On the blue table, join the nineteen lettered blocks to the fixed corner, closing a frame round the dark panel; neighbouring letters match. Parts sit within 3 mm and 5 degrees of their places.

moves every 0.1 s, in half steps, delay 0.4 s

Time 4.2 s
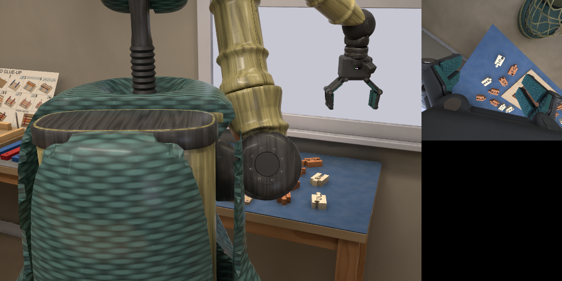C519 R600587571500600500400500502112e508473520

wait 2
Re503496503
Re505490506
Re506484508
R497502499e509480509
Re509476511
Re513472514
Re514470516
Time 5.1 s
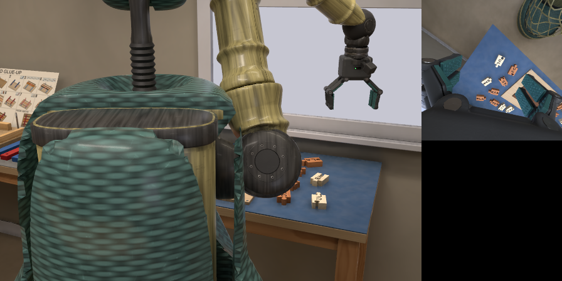C519 R600588571500600500400500501112e508471521

Re516468517
Re518466516
Re518466516
Re516468517
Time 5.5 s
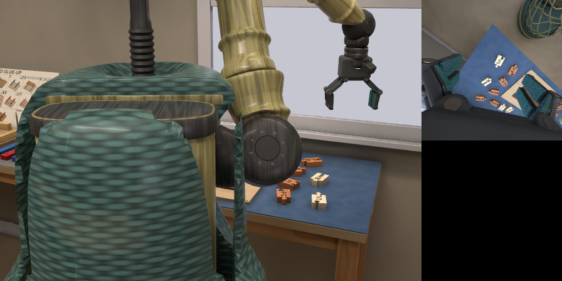C519 R600588571500600500400500502112e511465524

Re518468516
Re518468516
Re518468516
Re517472514
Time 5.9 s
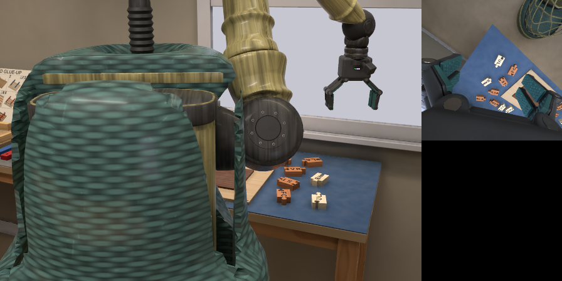C519 R600588571500600500400500501112e515458528

R500498500e515476513
Re511480510
Re510484507
R497498499
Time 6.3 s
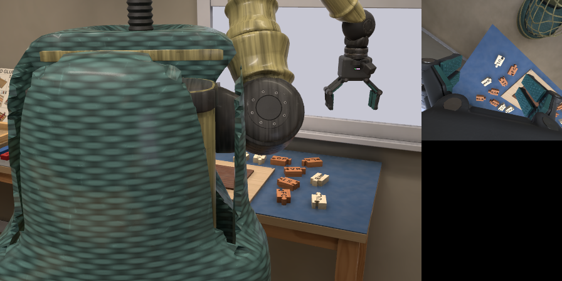C519 R600588571500600499400500502112e519452531

Re503492501
hold
hold
hold
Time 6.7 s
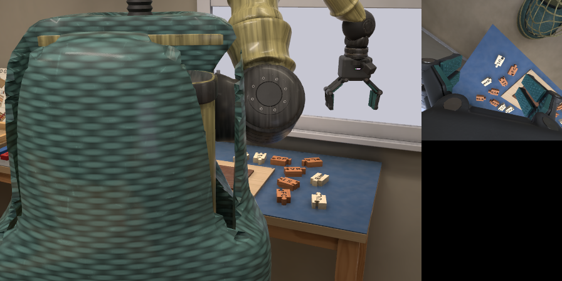C519 R600588571500600500400500501112e521448533

R500498500
hold
B500500502
B500500508
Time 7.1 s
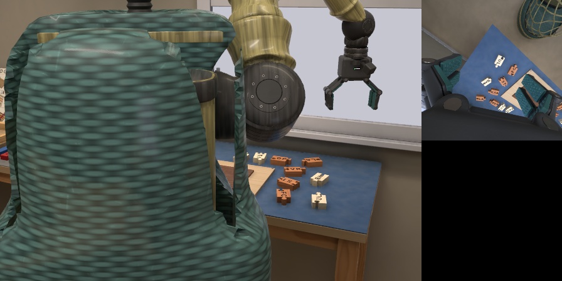C519 R600588571500600500400500501112e521448533

B500500518
B500500529
R496498502 B500500539
R496498502 B500500548
R496498502 B500500555
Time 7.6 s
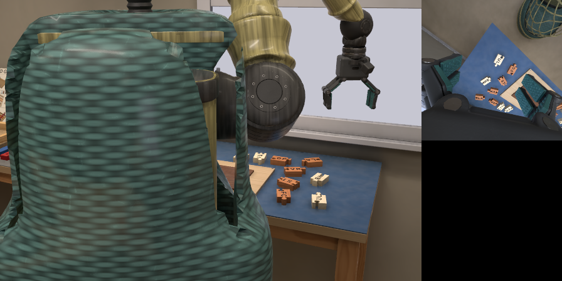C519 R597588574500600500400500499112e519448534

B500500562
B500500569
R496500502 B500500574
B500500577
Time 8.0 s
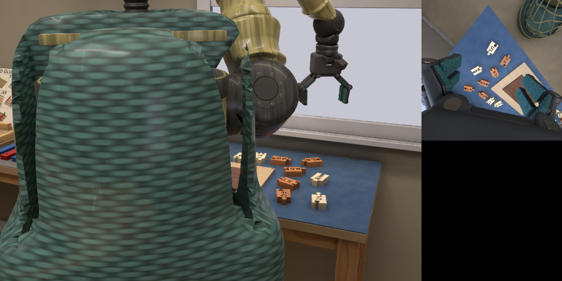C519 R577588591500600500401500485112e505448540

B500500579
B500500581
R499498498 B500500580
B500500578
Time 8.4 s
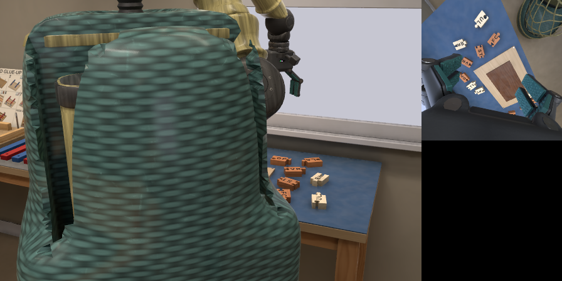C519 R542588611500600500407500464112e483448546

B500500574
B500500571
B500500565
R502498499 B500500558
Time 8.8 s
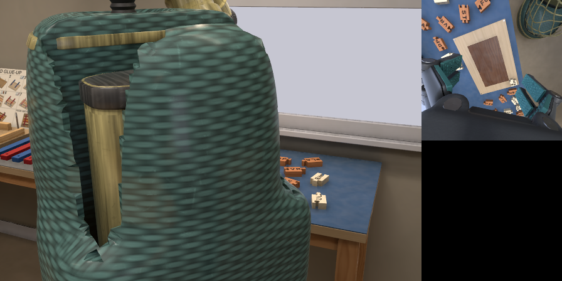C519 R499588623500600500418500443112e458448546

B500500549
B500500541
R504500498 B500500531
B500500521
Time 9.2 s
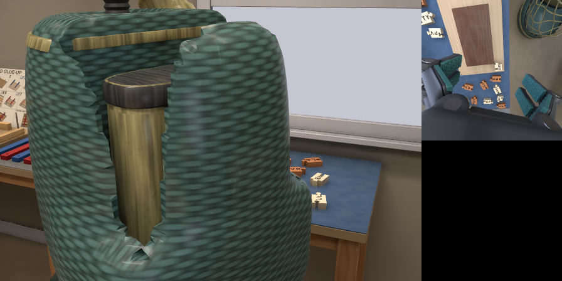C519 R463588626501600500431500428112e438448542

B500500511
R504500500 B503500503
B509500499
B518500499
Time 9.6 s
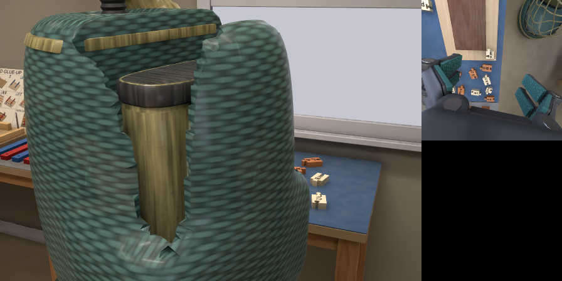C519 R446588624501600500438500421112e428448538

B527500500
B535500500
R496500502 B543500500
B550500500
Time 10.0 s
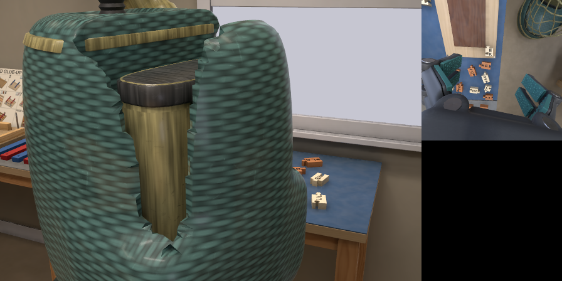C519 R442587626500600500439500421112e425448541

B556500500
B560500500
B564500500
B568500501
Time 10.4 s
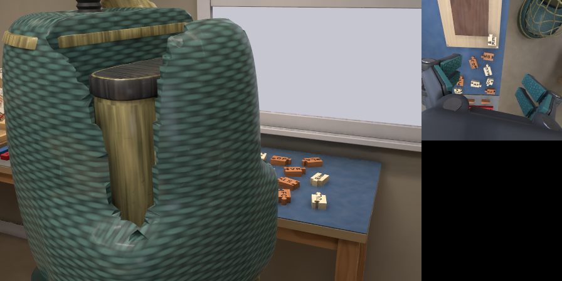C519 R428587638500600500439500421112e411448552

B568500501
B568500501
B566500501
B564500500
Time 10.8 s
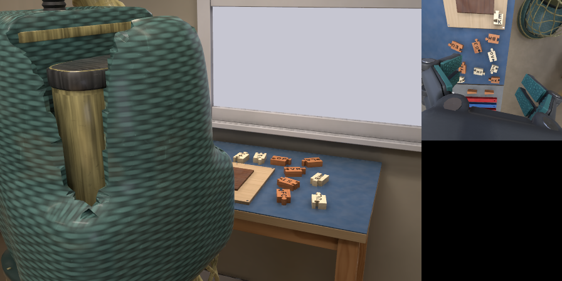C519 R406588655500600500439500421112e389448569

B560500500
B554500501
B548500501
B541500500
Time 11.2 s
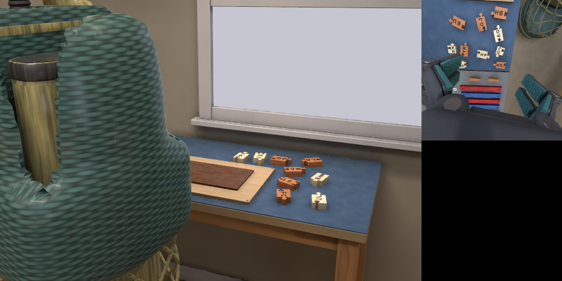C519 R383588672500600500439500421112e366448587

B533500500
B524500500
B515500500
hold
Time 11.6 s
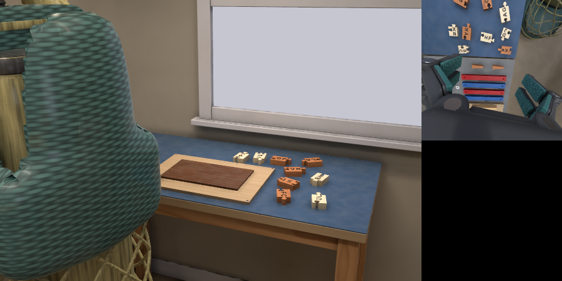C519 R366588685501600500439500421112e349448599

B501500496
B500500489
B500500480
B499500472
